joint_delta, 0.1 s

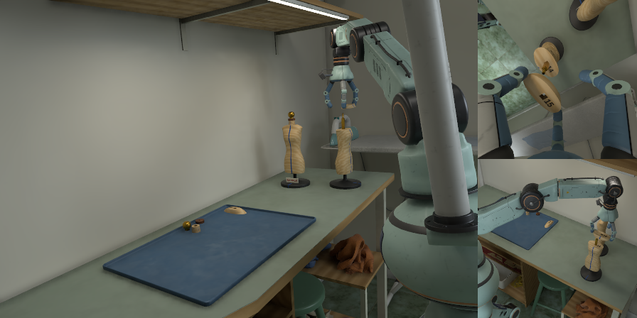R joints 58 49 34 8 93 6, 362 -542 324, 2 1 -100, 46 -89 0, 94, tips 0 -59 147, 41 24 147, -50 30 146. Torso joints 265. Base. Camera -167 889 419, 58 -79 -19, -81 -58 -9

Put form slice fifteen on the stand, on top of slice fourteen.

R500501497503497501485t500508500i500500500m507490500 B500500500
